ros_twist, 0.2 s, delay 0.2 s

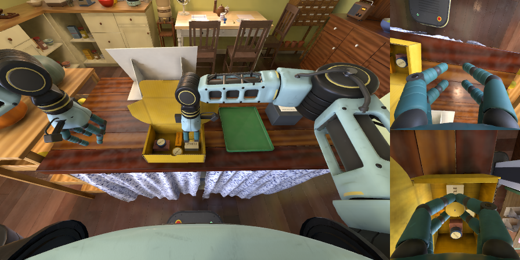R 417 10 987, -1 -2 -100, -100 1 1, 0, tips 19 -6 128, 19 8 129, -19 16 131, -19 -16 131. L 363 331 1067, 0 2 -100, -16 99 2, 25, tips 19 21 131, 19 -21 131, -19 -21 131, -19 21 131. Base. Head -1 54. Camera 127 2 1424, 59 -1 -81, -1 -100 0

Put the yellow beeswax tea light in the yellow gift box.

right_twist: {linear: {x: -0.004, y: 0.000, z: -0.042}, angular: {x: 0.00, y: 0.00, z: 0.00}}
right_gripper: {position: 0.000}
right_thumb: {thumb_x: 0.000, thumb_y: -0.028, thumb_z: 0.010}
right_index: {index_x: 0.000, index_y: 0.029, index_z: 0.014}
right_middle: {middle_x: 0.000, middle_y: 0.029, middle_z: 0.015}
right_ring: {ring_x: 0.000, ring_y: -0.029, ring_z: 0.015}
left_twist: {linear: {x: 0.000, y: 0.000, z: 0.000}, angular: {x: 0.00, y: 0.00, z: 0.00}}
left_gripper: {position: 0.026}
left_thumb: {thumb_x: 0.000, thumb_y: 0.000, thumb_z: 0.000}
left_index: {index_x: 0.000, index_y: 0.000, index_z: 0.000}
left_middle: {middle_x: 0.000, middle_y: 0.000, middle_z: 0.000}
left_ring: {ring_x: 0.000, ring_y: 0.000, ring_z: 0.000}
cmd_vel: {linear: {x: 0.000, y: 0.000}, angular: {z: 0.00}}
head: {pan: 0.00, tilt: 0.00}
